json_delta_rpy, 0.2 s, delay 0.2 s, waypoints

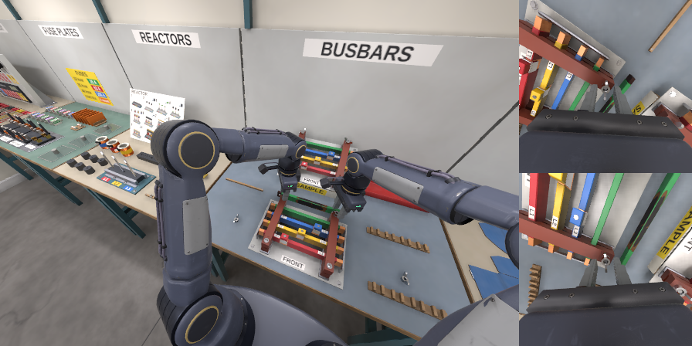R 482 -92 94, 0 0 -100, 88 47 0, 30. L 483 109 94, 0 0 -100, 89 46 0, 30. Base. Camera 49 32 617, 67 28 -69, 39 -92 0

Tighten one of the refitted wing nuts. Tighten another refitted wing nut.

{"right": {"position": {"x": -17.6, "y": -0.4, "z": 16.1}, "rotation": {"roll": 0.0, "pitch": -0.1, "yaw": 0.0}, "grip": 0.11}, "left": {"position": {"x": -18.2, "y": 0.0, "z": 16.5}, "grip": 0.11}, "base": {"forward": 0.0, "left": 0.2, "turn_left": 0.0}}
